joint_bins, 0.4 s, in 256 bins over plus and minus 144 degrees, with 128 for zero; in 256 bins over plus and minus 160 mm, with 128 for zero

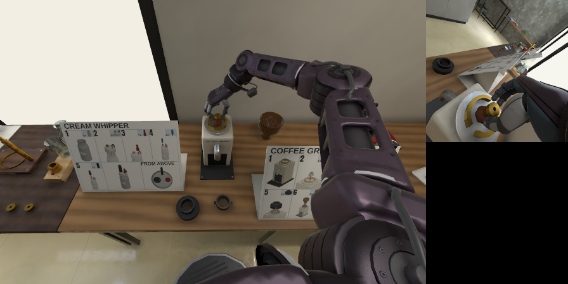R joints 91 47 -104 65 132 -63 -74, 562 -224 263, 0 -1 -100, 19 98 -1, 30, tips 14 18 105, 20 61 105, 5 60 106, -8 35 48, -18 34 44. Torso joints 728. Base. Head -22 51. Camera 123 -31 703, 58 -23 -78, -37 -93 0

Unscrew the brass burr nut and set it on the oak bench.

142 131 107 147 107 154 180 102 128 129 128 128 127 128 129 127 128 128 127 130 128 127 129 127 128 128 128 128 128
